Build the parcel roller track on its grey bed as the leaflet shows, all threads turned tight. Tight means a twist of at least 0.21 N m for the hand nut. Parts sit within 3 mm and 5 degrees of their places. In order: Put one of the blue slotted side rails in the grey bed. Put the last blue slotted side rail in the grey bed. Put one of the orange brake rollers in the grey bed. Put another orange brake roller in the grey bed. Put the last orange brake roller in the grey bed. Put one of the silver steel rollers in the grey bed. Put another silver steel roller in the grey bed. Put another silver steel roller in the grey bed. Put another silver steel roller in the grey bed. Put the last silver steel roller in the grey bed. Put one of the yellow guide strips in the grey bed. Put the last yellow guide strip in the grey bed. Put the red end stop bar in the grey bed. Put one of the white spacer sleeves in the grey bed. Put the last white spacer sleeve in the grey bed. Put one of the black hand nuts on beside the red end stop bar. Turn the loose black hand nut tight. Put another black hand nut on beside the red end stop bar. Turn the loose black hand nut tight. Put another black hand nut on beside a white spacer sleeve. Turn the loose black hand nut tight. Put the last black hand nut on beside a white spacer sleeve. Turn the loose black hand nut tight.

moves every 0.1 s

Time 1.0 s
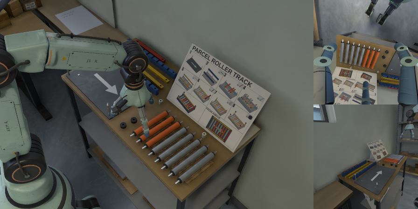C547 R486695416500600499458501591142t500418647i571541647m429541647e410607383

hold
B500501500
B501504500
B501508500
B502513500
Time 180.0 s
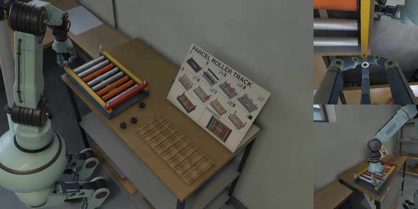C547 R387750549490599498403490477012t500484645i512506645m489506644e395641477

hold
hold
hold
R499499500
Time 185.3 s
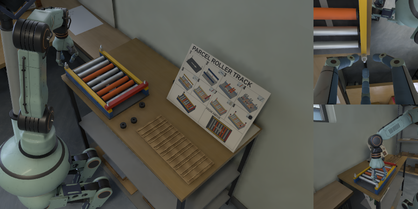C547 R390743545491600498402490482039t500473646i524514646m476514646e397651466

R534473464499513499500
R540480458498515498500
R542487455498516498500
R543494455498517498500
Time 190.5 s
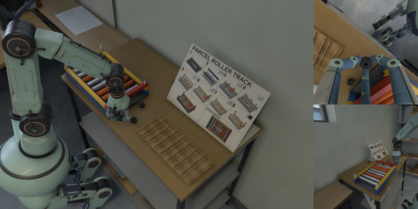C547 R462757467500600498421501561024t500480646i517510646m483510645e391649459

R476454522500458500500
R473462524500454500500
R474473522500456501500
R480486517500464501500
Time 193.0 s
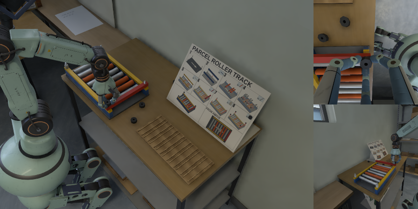C547 R448749479502600499402501483023t500480646i518510646m483510645e374647451

hold
R500500500
Ri490494496m508497497
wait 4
R500500501500525500500t500509496i487493494m510495496
R500500502501550501500t500513494i483490491m515492493
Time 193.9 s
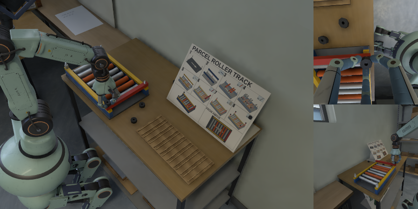C547 R448749479502600498400502497023t500480646i518510646m484510645e375647451

R500500502501558501500i481490490m515491492
R500500501500559501500t500514494i480491490
R500500501500560501500t500514493i480492490m513492493
R500500501500560500500
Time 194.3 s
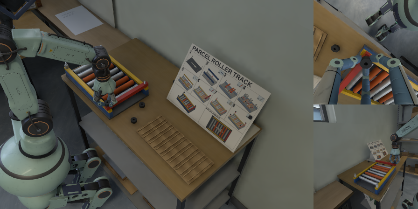C547 R448749479500600498434501575023t500480646i519509646m485509645e376647451

R500501501500560500500
R500501501501559500500
R500500501501560501500
R500501501500561501500
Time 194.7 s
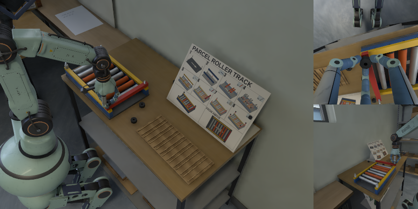C547 R448749479499600499518501598023t500480646i518509646m484508645e376647452

R501501500500560500500
R500501500500560500500
R500501500500559500500
R500501500500559500500
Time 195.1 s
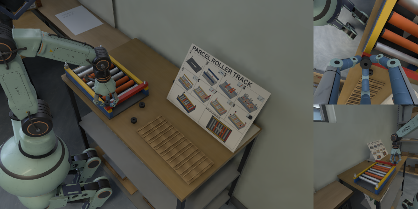C547 R448749479499600499588501547022t500480646i517509646m484508645e376647452

R500501500500560500500
R500501500501560500500
R499501500501560500500
R499501500500560500500m516494492
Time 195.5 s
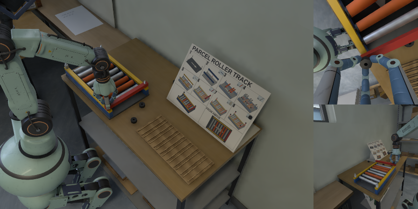C547 R447749479500600501592500461022t500480645i517510646m484509645e375647452

R499501500500560500500
R499501501500559500500
R499501501500560500500
R499501501500560500500
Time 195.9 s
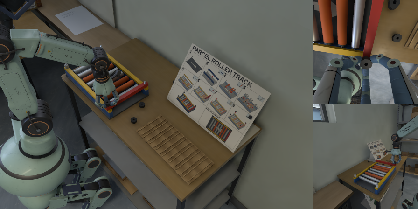C547 R447749479501600500527500404022t500481645i518510646m484510645e374647451

R499501501500560500500
R499501501500559501500
R499501501500560501500t501513494m514491492
R499501501500556500500
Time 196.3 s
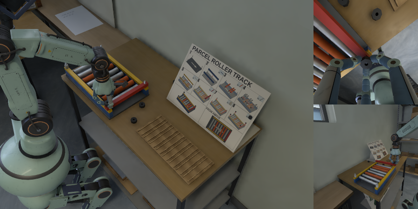C547 R447749479501600499441500419022t500481645i518510646m485510645e375647451

R499501501500535500500
hold
hold
R498501501500500500500
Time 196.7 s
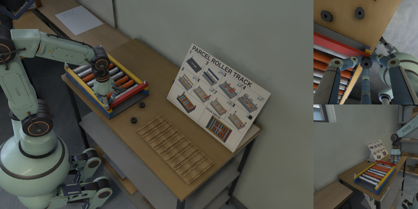C547 R447749479501600499419500441022t500481645i518510646m485509645e375647451

hold
hold
R500500500500500500500t501513494i480492490m513492493
hold
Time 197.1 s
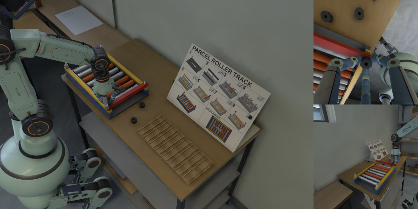C547 R447749479501600499419500442022t500481645i518510646m484509645e375647451

hold
hold
R500500500500500500500
hold
hold
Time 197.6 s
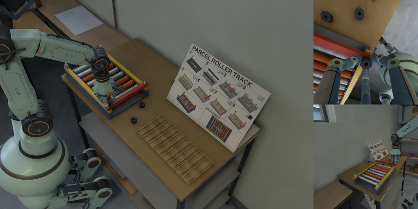C547 R447749479501600499419500442022t500481645i518510646m484509645e375647451

hold
Rt501513494m514493493
R499501501500497500500t500506497i491496496m507496497
R498501501500491500500t500499500i500500501m499500500
R498501500501472500500t500497500i502501500m498501500
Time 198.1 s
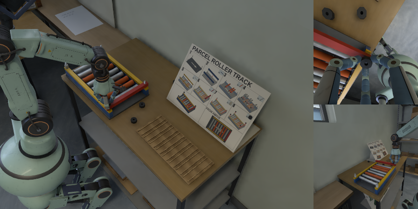C547 R447749479501600499426500433025t500479645i519511647m483509645e375647451

R499501500501452500500t500496500i503502500m496503500
R500501499500442500500t500494500i504502499m494505500
R500500499499440500500t500495501i505501500m495504501
R500500499500440500500i503501500m496502501
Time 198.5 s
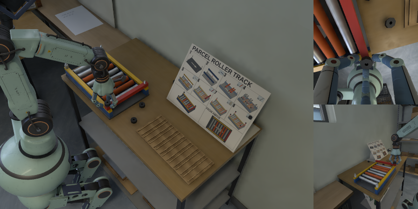C547 R447749479501600500502500400037t500473646i524513646m478513646e374647451

R501500499500440500500m498501501
R501500499500441500500
R501500499500440500500t500499500
R502500500500440500500
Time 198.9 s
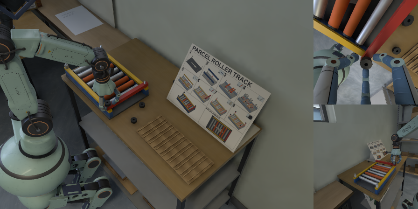C547 R447749479500600500580500439039t500472646i524514646m476514646e375647451

R502500500500440500500
R501500500500440500500
R501499501500441500500m499500500
R501499501500441500500
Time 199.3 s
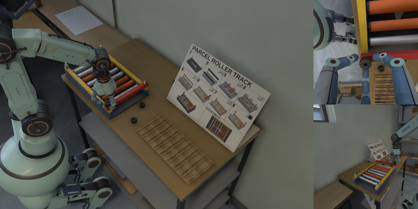C547 R448749479499600500597501524040t500472646i524514646m476514647e376647452

R501500501500441500500
R500500501500441500500
R500500501500440500500
R500500501500439500500
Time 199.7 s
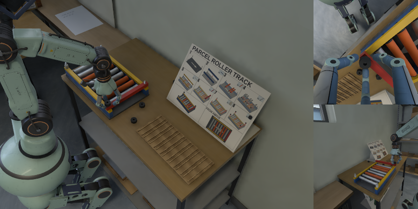C547 R448749479499600499542501591040t500472646i524514646m476514647e376647452

R500500501500440500500
R499500501500441500500
R499500501500441500500
R499500501500440500500
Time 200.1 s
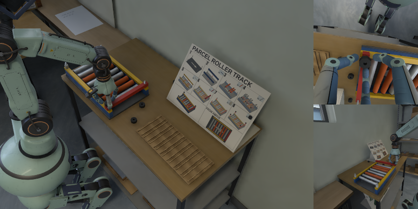C547 R448749480499600499455501589040t500472646i524514646m476514647e376647452

R499500501500441500500
R498500500500440500500
R498500500500440500500
R499499500501443500500
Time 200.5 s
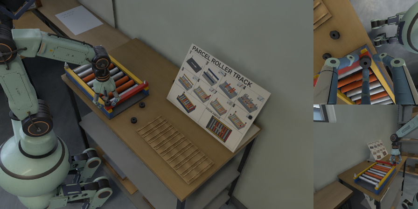C547 R447749480500600498402500521040t500472646i524514646m476514647e376647451

R500499499501449500500
R500500499500468499500
hold
R500500500500498500500
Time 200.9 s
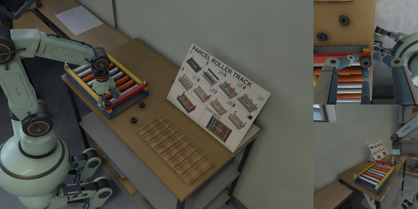C547 R447749480501600499402500482040t500472646i524514646m476514647e375647451

hold
hold
R500500500500503500500t500505500i496498500m505497500
R500500500500509500500t500511500i490495500m510494500
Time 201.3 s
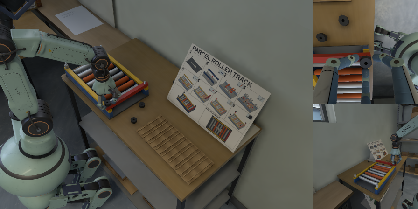C547 R447749480500600499401500485035t500475646i523513646m478512647e375647451

R500500501500528500500t500511500i490495500m510495500
R501500501500548500500t500502500i498499500m503499499
R501500500500557500500t500505496i492496495m507496495
R501501500500560501500t500511494i484491491m513493492
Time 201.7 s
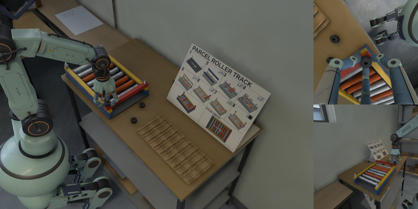C547 R448749480500600499415501553024t500479646i519510646m485509645e376647451

R501500500500560501500t500514493i482490490m515491491
R501499500500559500500i483491491
R500500499500559500500m513493493
R500499499500560500500i483492491
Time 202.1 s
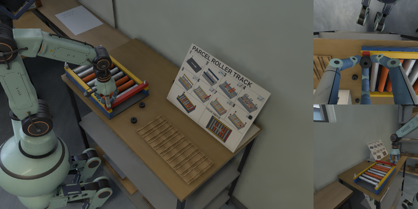C547 R448749480500600499489501599022t500479646i518510646m485508645e376647452

R500499499500560500500
R499500499500559500500
R499500500500560501500
R499499500500560501500
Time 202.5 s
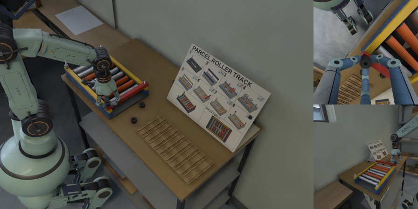C547 R448749479499600499570501571022t500479646i518510646m485507645e376647452

R499499500500560500500
R498500500500560500500
R498500500501560500500
R499499501501560500500
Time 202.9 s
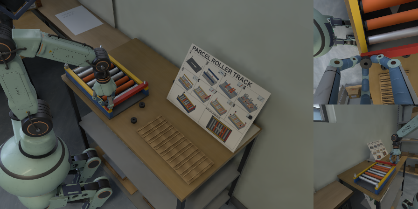C547 R448749478500600500599500489022t500480645i517511646m485508645e375647452

R499499501500559500500i485489491m514494492
R499500502500559500500
R499500502500560500500
R499499502500560500500
